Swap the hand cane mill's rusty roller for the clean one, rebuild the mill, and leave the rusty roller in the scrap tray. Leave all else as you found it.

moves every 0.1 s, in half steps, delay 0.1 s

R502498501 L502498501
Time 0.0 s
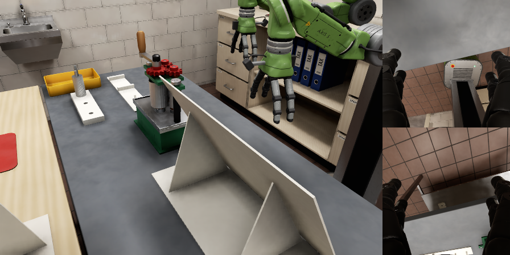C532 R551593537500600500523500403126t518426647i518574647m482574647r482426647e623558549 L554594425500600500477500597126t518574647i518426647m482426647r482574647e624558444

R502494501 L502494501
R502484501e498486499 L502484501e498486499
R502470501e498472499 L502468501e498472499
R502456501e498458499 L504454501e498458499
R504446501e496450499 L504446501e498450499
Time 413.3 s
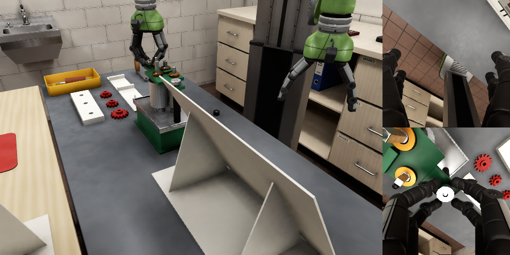C532 R467575466500600500402499522014t518485647i518515647m482515647r482485647e511524529 L571576399500600500407500537126t518574647i518426647m482426647r482574647e596538467

Rt500505500i500495500m500495500r500505500
Rt500501500i500495500m500495500r500505500
Ri500495500m500495500r500505500
Ri500499500m500495500r500506500
R501500503500516500500t500503499i500497499m500498499r500502499e498516496 Le499498497
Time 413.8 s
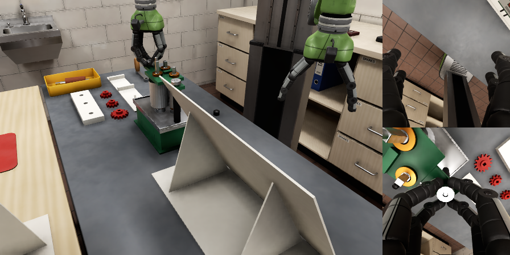C532 R467575466499600500402499522005t518488647i518510647m482507647r482492647e511523529 L571576399500600500407500537126t518574647i518426647m482426647r482574647e596538467

R501500503500558500500t500507497i500492496m500494496r500506496
R501500503500592500500t500509496i500489495m500491495r500508495
R501498503500608500500m500490495r500509495
R501498503500610500500t500509496i500489495m500490495r500510495
R502496501500610500500t500509496i500488494m500489495r500511495
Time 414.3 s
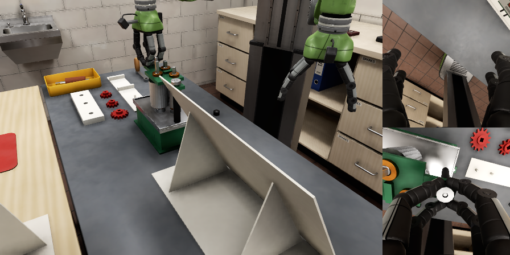C532 R467575466500600501438499578000t519491646i518507646m482506646r482494645e510528528 L571576399500600500407500537126t518574647i518426647m482426647r482574647e596538467

R502496501499610502500i500488494m500488494r500512494
R502496501499610502500r500512495
R500496500500610500500
R500496500500610500500t499498501i500503501m500502501r500498501e494506494
R499496502500610500500t499502501m500498501r500502501
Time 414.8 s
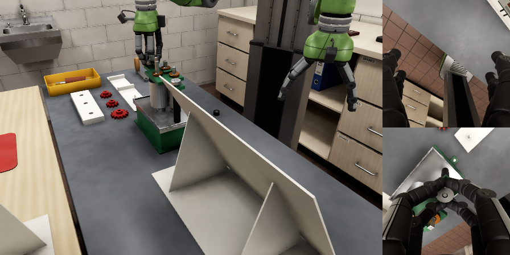C532 R468575466500600500542499591000t519493645i518506645m482507646r482495645e509534527 L571576399500600500407500537126t518574647i518426647m482426647r482574647e596538467

R499496502500610500500e498500499
R496498502500610500500e498496499
R498500503500610500500t499502499i500495498m500495497r500504498e498496499
R498500503502610501500t499505497i500489496m500489495r500509495
R500500504502610501500t499507495i500485493m500485492r500512493e498504496
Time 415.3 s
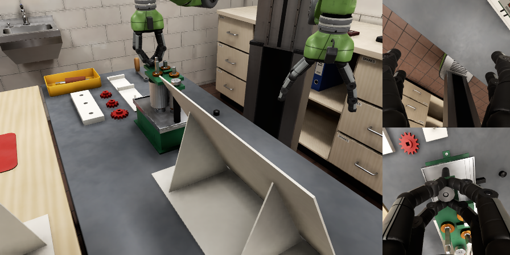C532 R468575465501600500597499523000t519494647i518508646m482508647r482495647e509534527 L571576398500600500407500537126t518574647i518426647m482426647r482574647e596538467

R499498506500610500500e498498499
R499498506500608500500t500509496i500486494m500485493r500513494e497498501
R499498506500610500500e498500499
R500498504500610500500e498500499
R500498504500610500500e498500499
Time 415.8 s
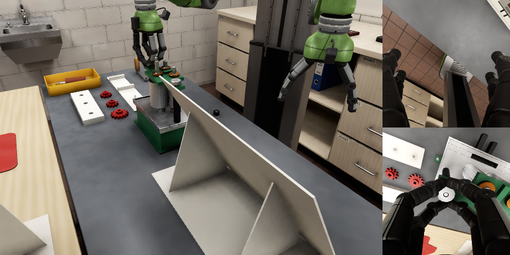C532 R467575465500600500571500430000t519495646i518506646m482507646r482496646e509535527 L571576398500600500407500537126t518574647i518426647m482426647r482574647e596538467

R501498505500610500500e498500499
R501498505500610500500e500500500
R501498505500610500500m500485493e498498499
R501498505500610500500e497498498
R501498505500610500500e497498498
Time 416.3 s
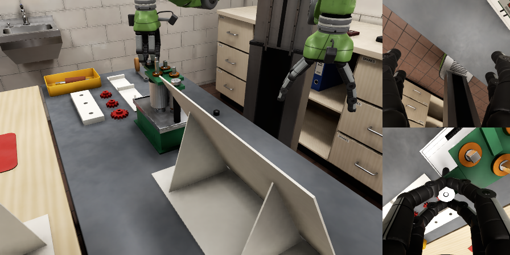C532 R467575465500600500479500402000t519495646i518507646m482507646r482496646e509535527 L571576398500600500407500537126t518574647i518426647m482426647r482574647e596538467

R501498505500610500500e498498496
R501498505500610500500e499500497
R502498504500610500500
R502498504500610500500
R501498503500594500500
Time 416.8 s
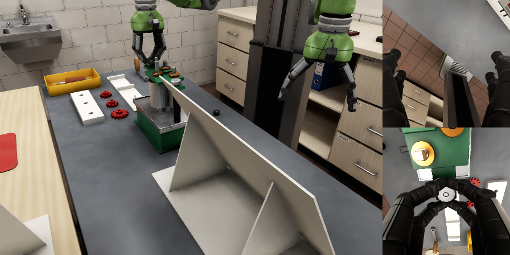C532 R467575465500600500406500465000t519495646i518506646m482507646r482496646e509536527 L571576398500600500407500537126t518574647i518426647m482426647r482574647e596538467

R501498503500552500500
hold
Rt499505498i500491496m500489496r500509496
hold
Ri500492496m500490496r500508496
Rt499500499i500497498m500496497r500502498
Rt499494500i500505500m500504499r500494500
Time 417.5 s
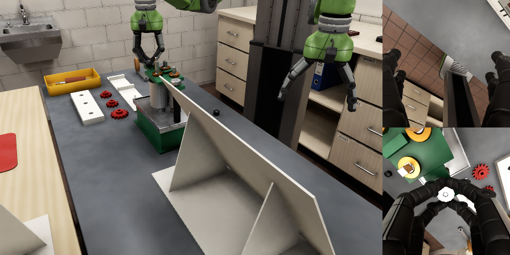C532 R467575465500600500400500498000t519494646i518506646m482507647r482496646e508538526 L571576399500600500407500537126t518574647i518426647m482426647r482574647e596538467

Rt499491500i500508500m500508499r500490500
Rt499491501i500509501m500507501r500489501
Rt500492501m500505501r500491501
Rt500497500i500503500r500496500
Rt501500500r500499500
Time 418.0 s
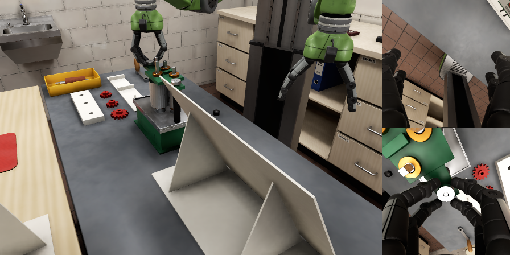C532 R467575465500600500400500498016t518483647i518515647m482514647r482484647e508538526 L571576399500600500407500537126t518574647i518426647m482426647r482574647e596538467

R501498503500484500500t500502500r500501500
R501498503500442500500
R501500503500406500500i500499501
R501500503500392500500
R501498503500392500500
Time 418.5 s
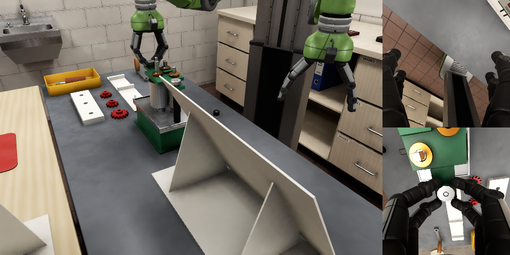C532 R467575466500600500417500444014t518485647i518515647m482515647r482485647e509536526 L571576399500600500407500537126t518574647i518426647m482426647r482574647e596538467

R501498503500390500500
R501500503500390500500
R501500503500390500500
R501498503500390500500
R501498503500390500500
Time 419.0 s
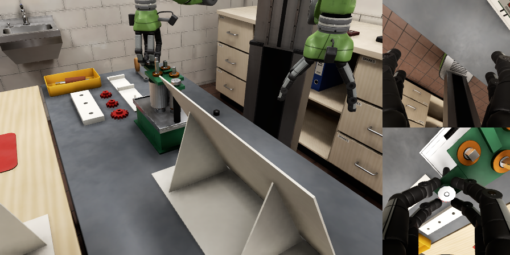C532 R467575466500600500494500400014t518485647i518515647m482515647r482485647e510532527 L571576399500600500407500537126t518574647i518426647m482426647r482574647e596538467

R501498503500390500500
R501498503500392500500e498494496
R502500501500390500500e498502496
R502500501500390500500
R501498503500390500500e498500496 Le499498497
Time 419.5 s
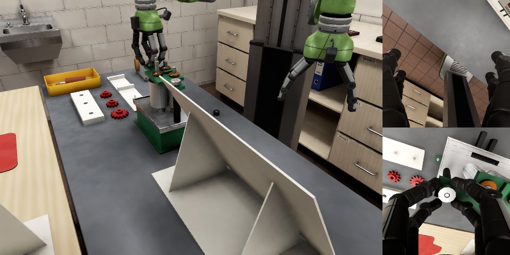C532 R467575465500600500581500441014t518485647i518515647m482515647r482485647e510530528 L571576399500600500407500537126t518574647i518426647m482426647r482574647e596538467

R501498503500390500500e498504496
R501498503500390500500
R501498503500390500500
R501500503500390500500
R501498503500390500500
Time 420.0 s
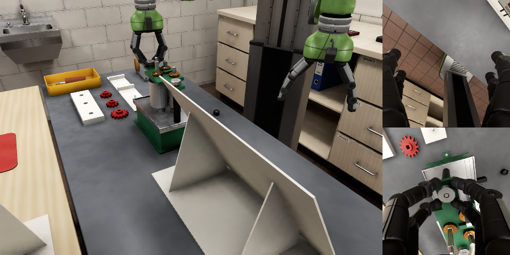C532 R467575466500600500593499537014t518485647i518515647m482515647r482485647e510528528 L571576399500600500407500537126t518574647i518426647m482426647r482574647e596538467

R501498503500390500500
R501498503500390500500
R502500501498390499500
R502498501498390499500
R501500503499390502500
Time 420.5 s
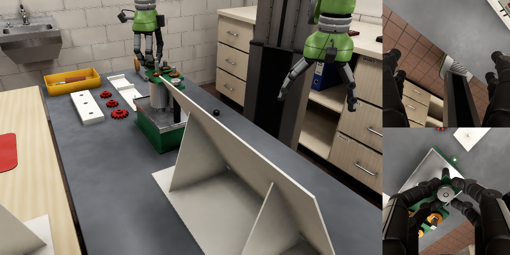C532 R467575465501600500518499598014t518485647i518515647m482515647r482485647e510524528 L571576399500600500407500537126t518574647i518426647m482426647r482574647e596538467

R501500503499390502500
R501500503500390500500
R501498503500390500500
R501498503500390500500
R501498503500390500500
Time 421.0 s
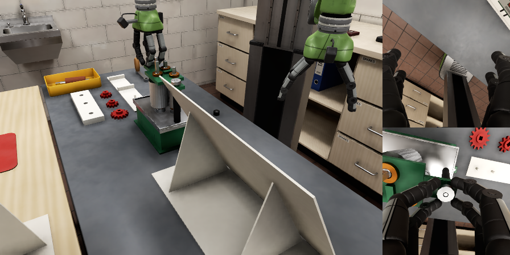C532 R467575465500600500426499567014t518485647i518515647m482515647r482485647e510524529 L571576399500600500407500537126t518574647i518426647m482426647r482574647e596538467

R501498503500408500500
R501500503500448500500
hold
hold
R501498503t500502500i500497500m500498500r500502500
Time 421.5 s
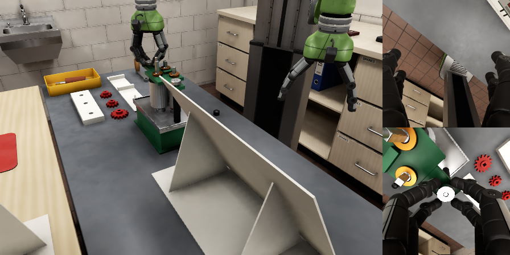C532 R467575465499600500402499521013t518485647i518515647m482515647r482485647e511524529 L571576399500600500407500537126t518574647i518426647m482426647r482574647e596538467

Rt500505500i500494500m500494500r500505500
Rt500505500r500505500
Rt500505500i500494500m500494500r500506500
R501498503498502499500t500505500i500493500m500494500r500506500
R501498503500536500500t500505500i500494499m500495500r500506500
R501500503500580500500t500502499m500497499r500503499
